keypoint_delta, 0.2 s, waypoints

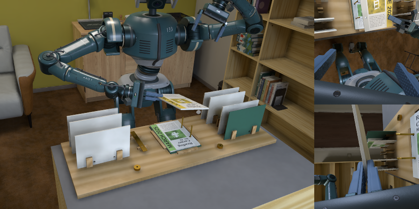R 49 583 1133, 100 10 -2, -10 97 -23, 5. L 239 341 1311, -36 90 -24, -92 -38 -9, 110. Base. Camera 1609, 3 48 88, 100 -6 0

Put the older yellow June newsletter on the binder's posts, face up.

R500533510499501482500492490 L500500500
